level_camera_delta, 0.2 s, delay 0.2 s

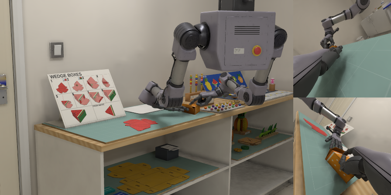R 325 464 2327, -40 92 1, -92 -40 1, 0, tips 33 78 95, 27 115 119, 5 40 64, -11 37 59, -27 36 54. L 162 512 2241, 35 93 13, -87 37 -32, 29, tips 56 -104 74, 30 -143 97, 5 -153 102, -20 -144 98, -44 -122 85. Base. Camera 1297, 0 17 99, 100 0 0

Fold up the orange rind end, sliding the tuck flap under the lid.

R501508498500500496500t500500500i498480506m500500501r500500500l500500500 L504499503500500500501i500500501m500498497r500499499l500500500 B500500500
